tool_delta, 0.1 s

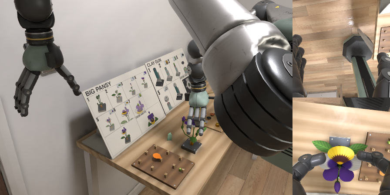R 241 529 825, 17 98 -13, -43 -5 -90, 49, tips 0 -34 129, 23 99 132, 0 33 131, -23 102 129. L -245 288 555, 0 100 0, 74 0 67, 126, tips 0 76 145, 23 -74 147, 0 -74 147, -23 -74 147. Base. Camera 667, 1 45 89, 100 -3 0

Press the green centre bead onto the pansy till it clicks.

R506505488500499495501t500500500i500503498m500501500r500500499 L500500500 B500500500
